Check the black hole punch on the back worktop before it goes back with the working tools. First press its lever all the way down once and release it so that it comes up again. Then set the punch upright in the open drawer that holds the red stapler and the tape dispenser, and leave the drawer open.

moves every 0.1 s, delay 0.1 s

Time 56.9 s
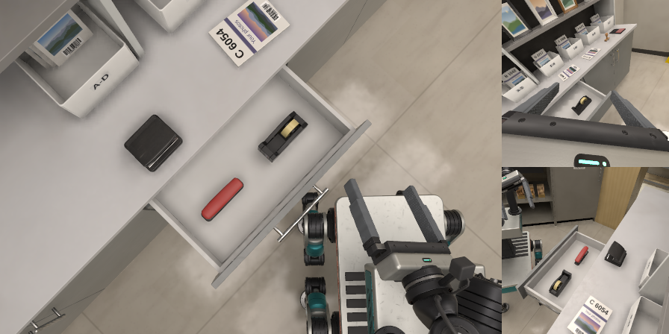C583 R558688271482551584591541495128e654628193

hold
R495502501499499499500
R487504503497497498500
R472508506495494495500
R458513509492490493460
R445517512490487491460
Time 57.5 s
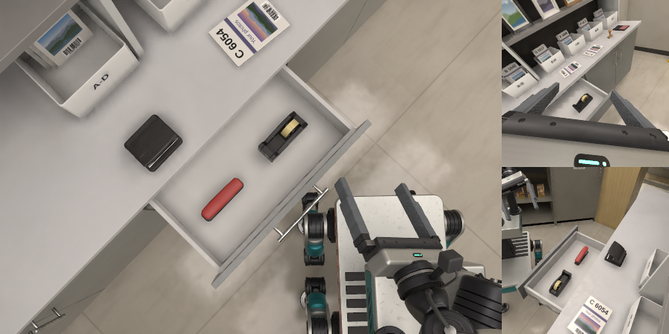C583 R550691273479556580593536499122e647624196

R437519514489485491460
R433519514490484492460
R431519514491484492460
R431518514492483493460
R430518515492483493460
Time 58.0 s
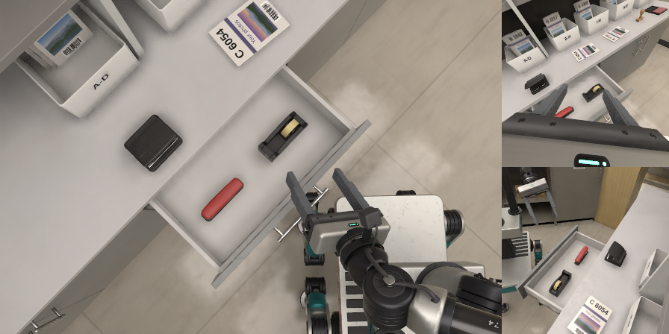C583 R525698278473569567596525513082e627618206

R430518515494483494460
R430518515495483495460
R431518515496483496460
R431518515497483496475
R431518516499483496500
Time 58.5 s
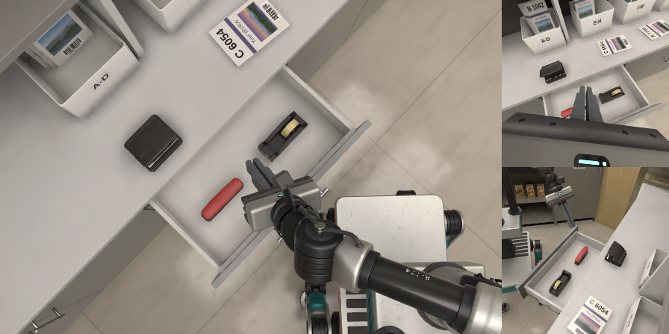C583 R493706284465578552592517536000e595619219

R431519516501483496500
R432520516502483497500e447524526
R432522516503483497500
R433523517504484497500
R434525518506484497500
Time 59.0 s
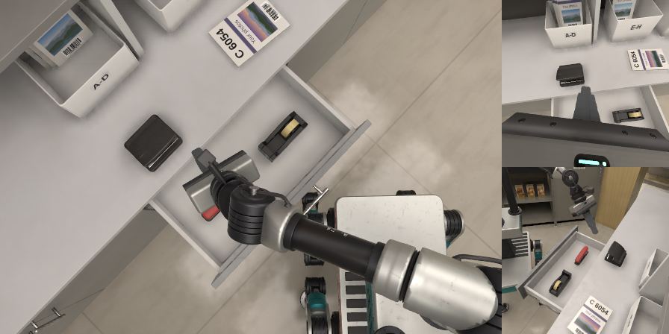C583 R464715291458579544581510558000e572630230

R439526518507485497500
R445526517507486498500
R456522514506489499500
R468517511505492499500
R480510507504495500500
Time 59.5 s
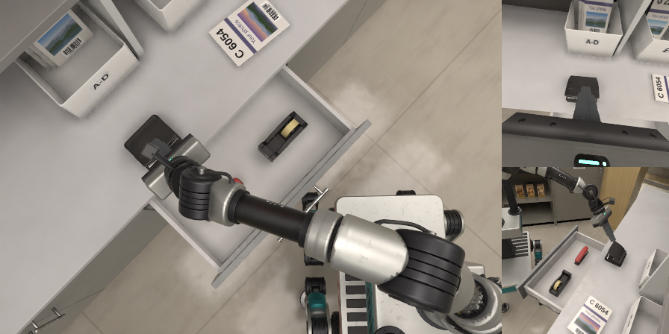C583 R443725297454578543570502571000e557643239

R490505503
hold
hold
R500502500
R499507501500499500500
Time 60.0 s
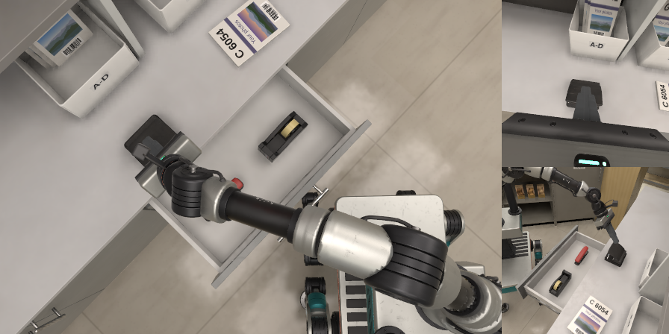C583 R440727298452576544568500574000e553647240

R499513502
R499520503500499500500
R499522502
R500521500
R501518498
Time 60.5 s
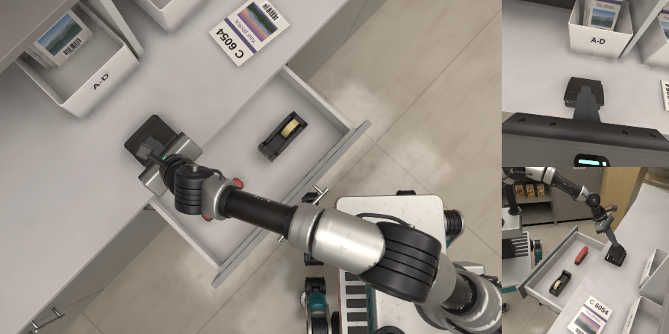C583 R439734299452576543567500574000e552649241

R503515497
R504514497
R504517496
R504518496
R503519497
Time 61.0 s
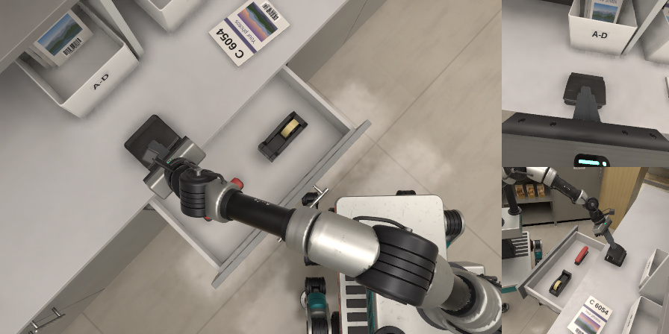C583 R440739297451575544567500574000e551650239

R503519498
R502518499
hold
hold
R501510500
R500504500
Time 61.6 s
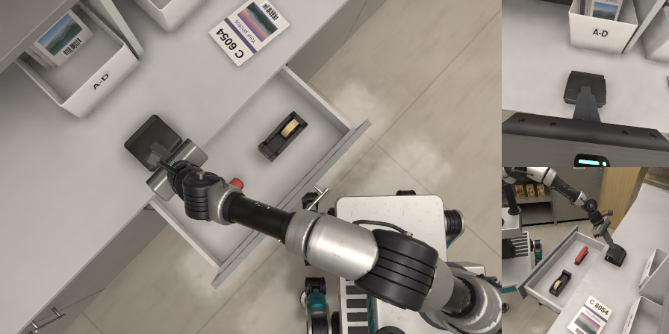C583 R440740297450575544567501574000e550650238

R498496502
R497489504499500498540
R496485504499500499540
R497483504499500499540
R497482502499500499540
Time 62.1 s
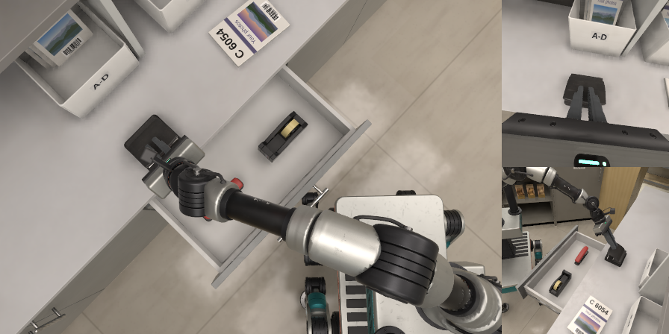C583 R440736298451576544567500574023e551650240

R498483502500500500540
R499489501500500500540e501497497
R500495500500500500540
R500498500500500500526
hold
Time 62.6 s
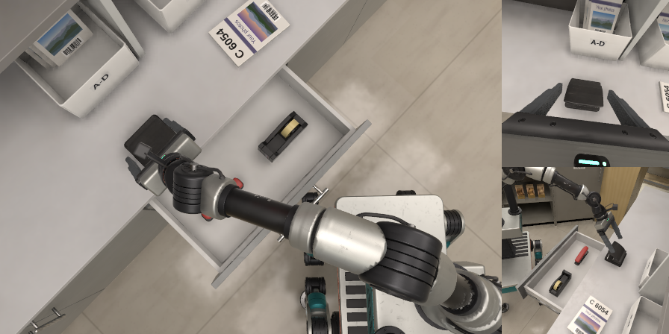C583 R439731299452576543567500574122e552649241

R500500500
hold
R498504501
R496510504
R493518508
R490526511
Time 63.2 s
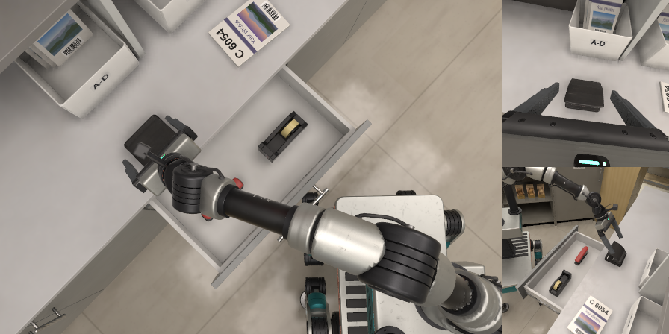C583 R438732299452576543567500574128e551650241

R487530513
R487532513
R488529512500501500500
R490523510
R493516507
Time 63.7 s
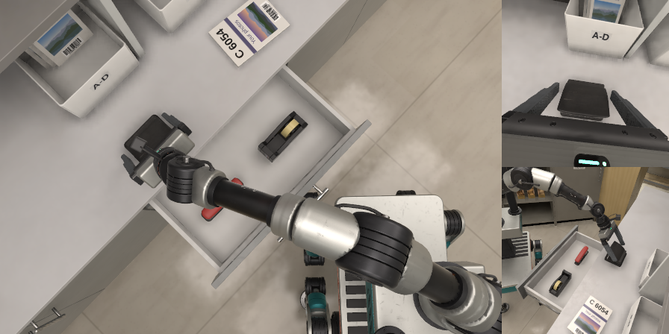C583 R433745305452577543567500574128e544662245

hold
hold
hold
R500500500500500500460
R500500500500500500460
